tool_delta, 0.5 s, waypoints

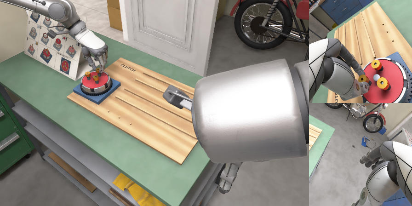R 144 355 219, 0 100 0, 76 0 65, 104, tips 9 -10 133, 25 112 135, 7 113 135, -11 113 131. L -229 564 755, 0 100 1, -91 -1 42, 4, tips 16 -36 134, 18 -66 136, 7 -47 70, -11 -45 61. Camera 659, -1 71 71, 100 2 0

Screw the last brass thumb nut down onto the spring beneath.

R501501500 L499500499501500557499t500501500i500499500m500500499r500499499
